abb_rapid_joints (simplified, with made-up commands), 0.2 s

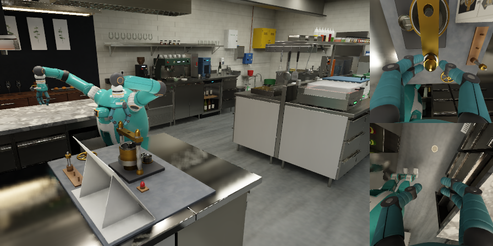R joints 133 97 -104 105 117 -101 113, 364 -382 257, -1 -1 -100, 16 -99 0, 37, tips 0 -28 145, 12 26 147, -12 27 147. L joints 131 98 -108 86 -68 103 -8, 390 490 263, 0 -1 -100, 94 -33 0, 30, tips 0 24 146, 12 -23 146, -12 -23 147. Torso joints 486. Base. Camera 1219 1501 658, -78 -55 -30, -58 82 0
T_ROB_R: MoveAbsJ [132.6,96.8,-103.6,105.1,117.1,-100.8,113.3], v10, fine, tool0;
T_ROB_R: g_MoveTo 37.4;
T_ROB_R: Set_thumb [0.0,-27.9,145.5];
T_ROB_R: Set_index [11.5,26.4,146.7];
T_ROB_R: Set_middle [-11.5,26.8,146.6];
T_ROB_L: MoveAbsJ [131.5,98.3,-108.4,86.1,-68.2,103.3,-7.9], v10, fine, tool0;
T_ROB_L: g_MoveTo 30.1;
T_ROB_L: Set_thumb [0.0,24.2,145.6];
T_ROB_L: Set_index [11.5,-22.8,146.1];
T_ROB_L: Set_middle [-11.5,-23.2,146.7];
Set_torso [485.9];
Set_base [0.0,0.0,0.0];

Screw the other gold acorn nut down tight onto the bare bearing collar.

T_ROB_R: g_MoveTo 37.8;
T_ROB_R: Set_thumb [0.0,-28.2,145.4];
T_ROB_R: Set_index [11.5,26.5,146.6];
T_ROB_R: Set_middle [-11.5,26.7,146.6];
T_ROB_L: MoveAbsJ [131.2,98.1,-108.3,85.6,-68.0,103.5,-2.9], v10, fine, tool0;
T_ROB_L: g_MoveTo 30.7;
T_ROB_L: Set_thumb [0.0,24.3,145.5];
T_ROB_L: Set_index [11.5,-22.9,146.1];
T_ROB_L: Set_middle [-11.5,-23.8,146.6];
